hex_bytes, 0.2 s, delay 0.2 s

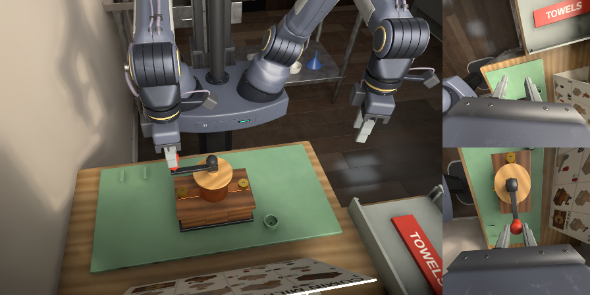R -107 519 453, 0 100 0, 16 0 -99, 25. L 312 515 525, 0 100 0, -18 0 -98, 36. Base. Camera 758, 0 74 68, 100 0 0

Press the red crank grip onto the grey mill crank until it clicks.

7F77FF814800800800FFF800800800800800800AC1800800800
